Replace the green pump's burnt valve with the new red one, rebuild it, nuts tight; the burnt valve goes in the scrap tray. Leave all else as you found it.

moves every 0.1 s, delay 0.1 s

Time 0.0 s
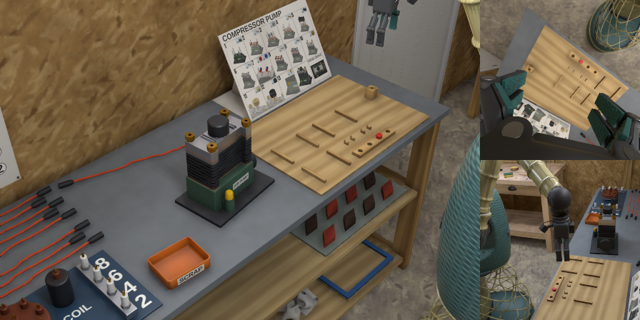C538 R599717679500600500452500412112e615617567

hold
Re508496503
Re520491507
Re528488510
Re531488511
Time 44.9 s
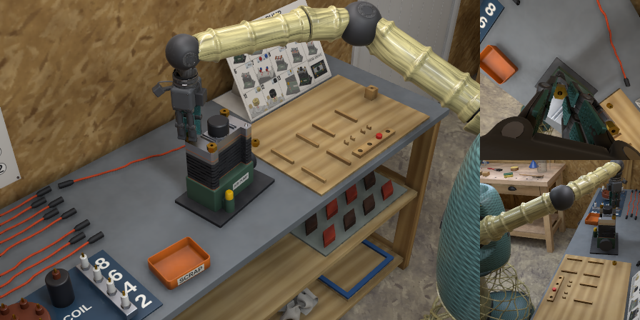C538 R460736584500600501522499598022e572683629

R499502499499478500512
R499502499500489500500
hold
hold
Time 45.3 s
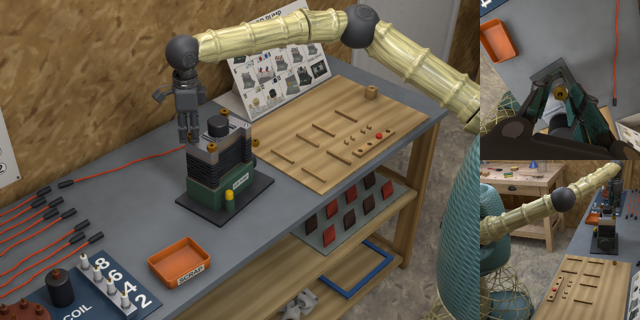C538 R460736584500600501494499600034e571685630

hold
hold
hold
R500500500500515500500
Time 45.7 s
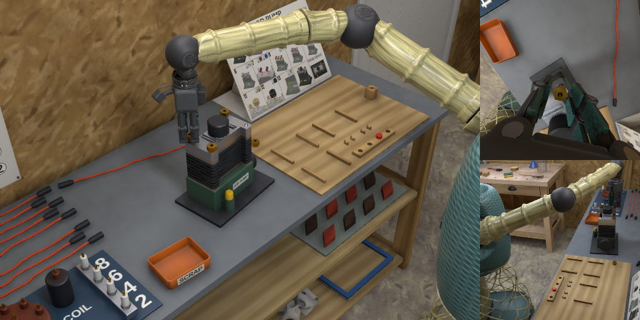C538 R460736584500600500495500600034e571685630

R500500500500532500500
R501499499500543500500e504481491
R500499499500549500500
R500498500500551501500
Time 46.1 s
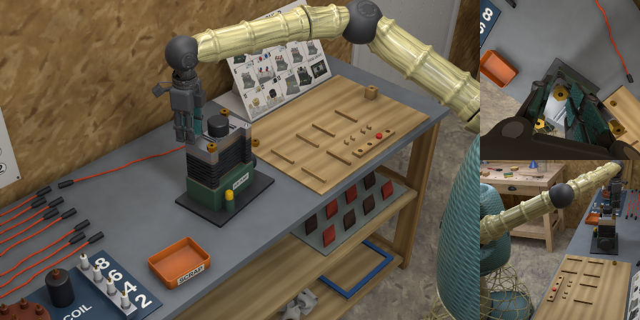C538 R460736584500600500544500590034e572681628

R500500500500552501500
R501500500500552500500e503488492
R500499499500552500500
R500499500500552500500
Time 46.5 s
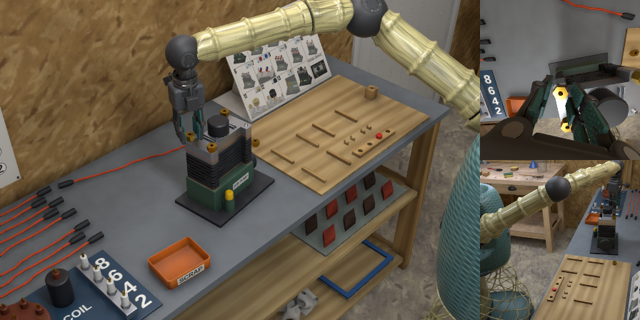C538 R460736584500600500595500532034e574674624

R500499500500552500500e503487491
R500500500500552501500
R500500500500553501500
R501499499500554500500e502486486
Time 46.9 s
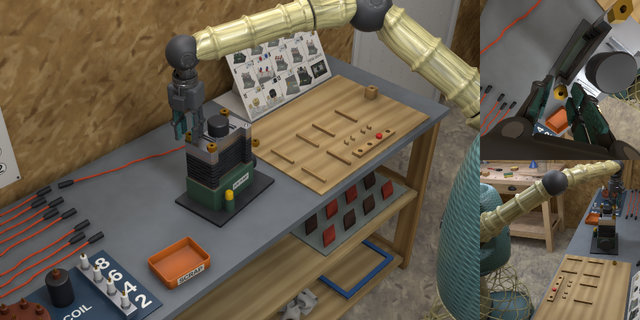C538 R460737584500600500589500454034e575668619

R500498499500555500500
R500500500500555500500e501487484
R500499500500554500500
R500499500500554500500
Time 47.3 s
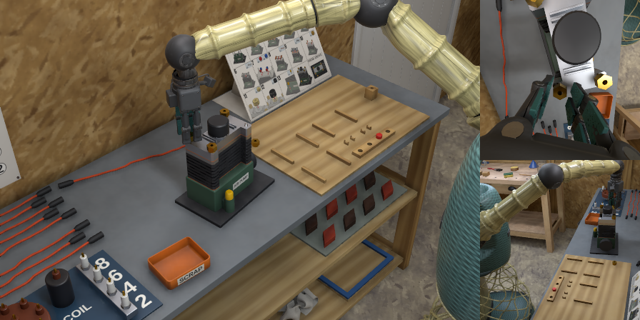C538 R460736584500600500525500403034e576661613

R500499500500555500500e501487480
R501500500500557500500
R500500500500557500500e501487478
R500499499501557500500
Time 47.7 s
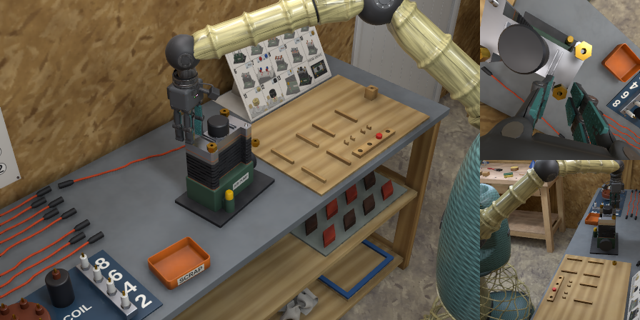C538 R460737584500600499443499418034e577655603

R500499499501557500500e500489475
R500499499500557500500
R500499501500552500500e500494483
R500500500500546500500
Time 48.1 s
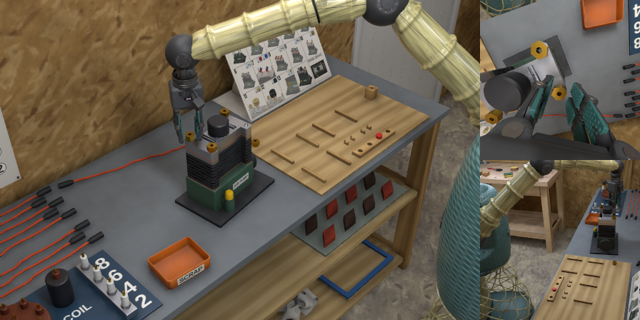C538 R460736584500600500401500489034e577650593

R500500500500537501500
R501500499500526500466
R501499499500514500500e500500495
hold
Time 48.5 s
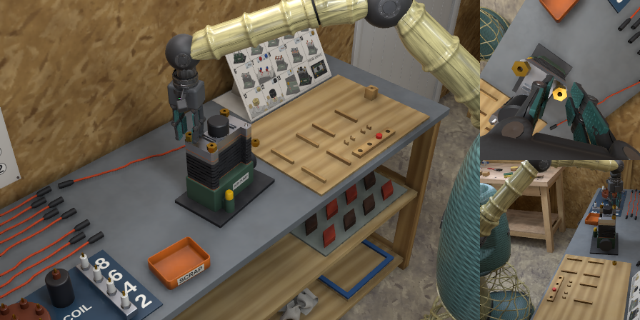C538 R460736584500600500407500538029e577648586

R500500501
R500500501500498500500
R500500501500486500500
R500500501500471500500
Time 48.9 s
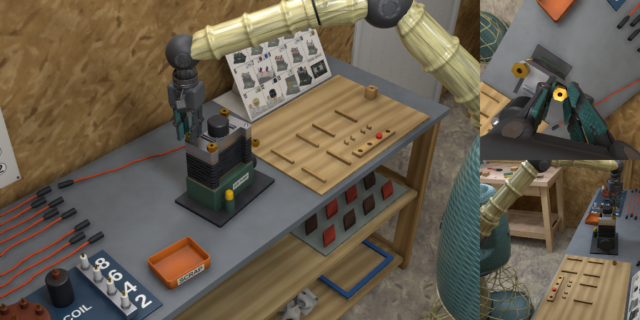C538 R460736584500600500407500536024e577649586

R500500501500457500500e500506522
R499500501500447500500
R499500501500443500500e499511529
R499500501500442500500
